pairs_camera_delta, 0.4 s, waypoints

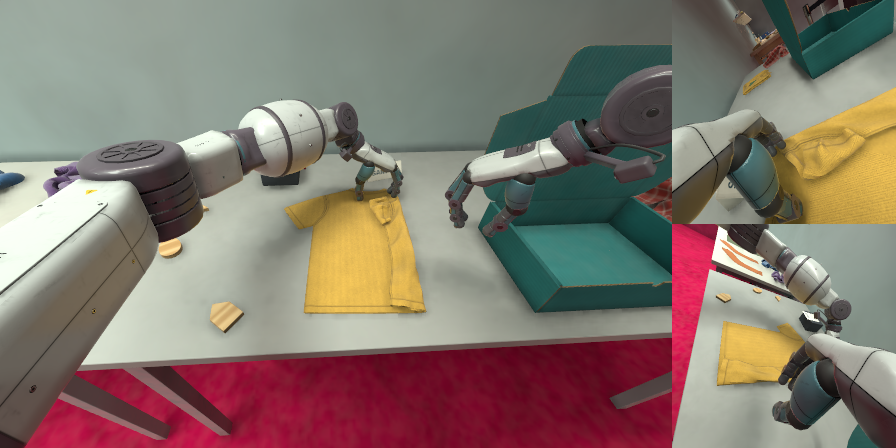R 261 -3 490, 1 75 66, -82 -37 43, 30, tips 21 33 154, 29 83 155, 6 83 155. L 126 -94 805, 3 73 68, -98 15 -12, 83, tips 22 -6 153, 30 -111 155, 5 -107 155. Base. Head -5 42. Camera 492, 0 -74 -67

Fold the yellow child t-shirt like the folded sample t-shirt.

R: position x=+0 y=+0 z=+0 grip=-1 thumb thumb_x=+0 thumb_y=+0 thumb_z=+0 index index_x=+0 index_y=+0 index_z=+0 middle middle_x=+0 middle_y=+0 middle_z=+0 | L: position x=+4 y=+1 z=+2 rotation rx=+0.1 ry=+0.2 rz=-0.2 grip=+15 thumb thumb_x=+0 thumb_y=+9 thumb_z=-1 index index_x=+0 index_y=-8 index_z=-1 middle middle_x=+0 middle_y=-7 middle_z=+0 | base forward=+0 left=+0 turn_left=+0.0 | head pan=-0.1 tilt=-0.1
